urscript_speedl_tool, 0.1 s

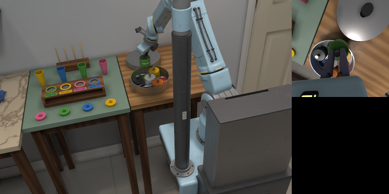R -64 809 1338, -31 92 24, 60 0 80, 14. Base. Camera 1798, -5 63 77, 100 8 0

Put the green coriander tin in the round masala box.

speedl(in_tool([-0.021, -0.082, 0.021, -0.03, -0.01, -0.06]), a=5)
rq_move(255)
set_base([0.000, 0.000, 0.00])
